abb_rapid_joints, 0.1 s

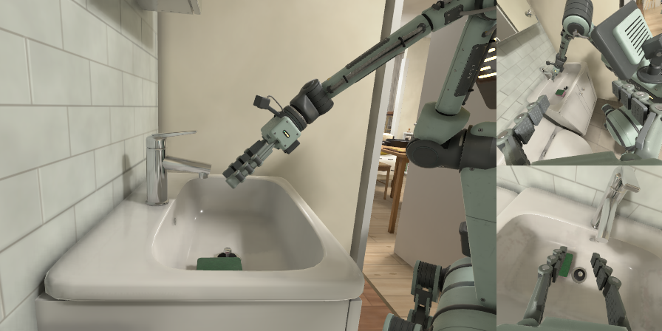R joints 151 -15 130 125 103 25 -84, 497 -506 919, 56 -44 -71, -62 -79 0, 51. L joints 89 41 -26 104 -42 87 -19, 355 66 1213, -20 -90 -40, -96 26 -12, 116. Torso joints 237. Camera 928 -106 1061, -75 -63 -20, -65 76 6
T_ROB_R: MoveAbsJ [150.9,-14.7,130.4,125.5,102.8,25.2,-84.2], vmax, fine, tool0;
T_ROB_R: g_MoveTo 50.9;
T_ROB_L: MoveAbsJ [89.2,40.6,-25.9,103.6,-42.5,86.6,-19.5], vmax, fine, tool0;
T_ROB_L: g_MoveTo 116.0;
Set_torso [236.8];

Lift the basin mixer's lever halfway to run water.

T_ROB_R: MoveAbsJ [154.7,-14.2,128.8,121.6,89.1,23.0,-71.2], vmax, fine, tool0;
T_ROB_R: g_MoveTo 50.8;
T_ROB_L: MoveAbsJ [89.1,40.7,-25.9,103.8,-42.5,86.5,-19.5], vmax, fine, tool0;
Set_torso [237.7];
